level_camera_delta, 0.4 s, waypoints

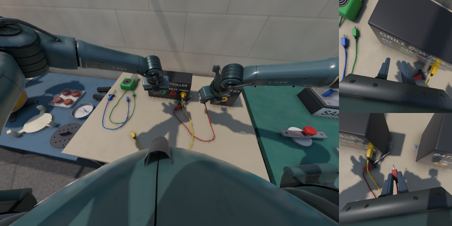R 170 397 392, -12 91 40, 96 0 27, 13. L -60 400 454, -1 91 42, 100 -1 3, 30. Base. Head -4 52. Camera 488, 0 79 62, 100 0 0

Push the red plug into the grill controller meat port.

R376498529500531500488 L365518516500480500500 B500500500
